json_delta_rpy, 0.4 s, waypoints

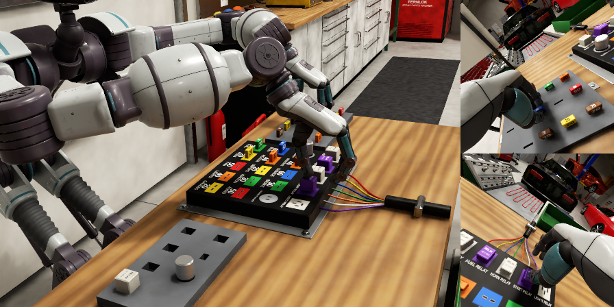R 930 -49 87, 2 1 -100, 99 12 2, 36, tips 22 30 153, 34 86 155, 9 86 155. L 721 359 48, 5 1 -100, -99 -10 -5, 14, tips 22 -41 154, 33 -75 155, 9 -76 155. Base. Camera 1289 -915 525, -51 76 -39, 84 54 -4

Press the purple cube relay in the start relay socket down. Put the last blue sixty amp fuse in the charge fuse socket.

{"right": {"position": {"x": 1.7, "y": -1.1, "z": -8.8}, "rotation": {"roll": -0.2, "pitch": -0.1, "yaw": 0.0}, "grip": 0.31, "thumb": {"thumb_x": -1.0, "thumb_y": 0.0, "thumb_z": 1.0}, "index": {"index_x": 0.0, "index_y": -0.1, "index_z": 0.0}, "middle": {"middle_x": 0.0, "middle_y": -0.1, "middle_z": 0.0}}, "left": {"position": {"x": 2.4, "y": -0.4, "z": -5.3}, "rotation": {"roll": 0.0, "pitch": 0.1, "yaw": 0.0}, "grip": 0.00, "thumb": {"thumb_x": 0.0, "thumb_y": -5.6, "thumb_z": -0.8}, "index": {"index_x": 0.1, "index_y": 4.0, "index_z": -0.8}, "middle": {"middle_x": 0.1, "middle_y": 4.9, "middle_z": -0.7}}, "base": {"forward": -0.1, "left": 0.1, "turn_left": 0.0}}
